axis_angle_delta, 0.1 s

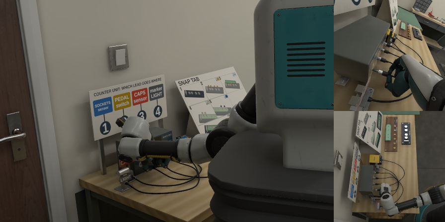R 513 -405 24, 26 -14 -95, -45 -89 1, 0, tips 16 36 106, 19 53 109, 7 44 65, -10 42 59, -21 41 53. Base. Camera -61 731 540, 40 -89 -24, -92 -39 -7

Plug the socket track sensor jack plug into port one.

position: 0.4 -0.1 0.1; rotation: -0.05 -0.95 0.32 0.1; gripper: 0.0; thumb: 0.2 1.1 -0.5; index: 0.2 -1.0 -0.6; middle: 0.0 0.0 0.0; ring: 0.0 0.0 -0.1; little: 0.0 0.0 0.0
base: 0.0 0.0 0.0
